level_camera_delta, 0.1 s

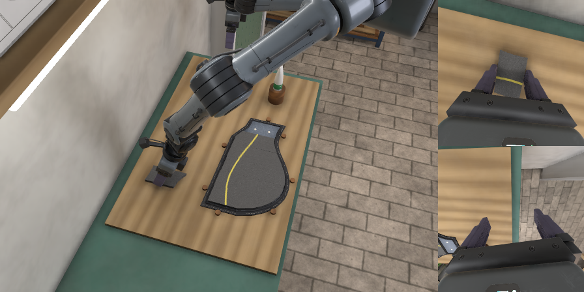R 70 976 1306, -5 100 -1, 13 2 99, 94. L -143 1078 761, -33 94 9, 27 1 96, 58. Base. Camera 1111, 2 78 63, 100 -3 0

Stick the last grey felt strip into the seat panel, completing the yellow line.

R500500500 L500500500500500500464 B500500500
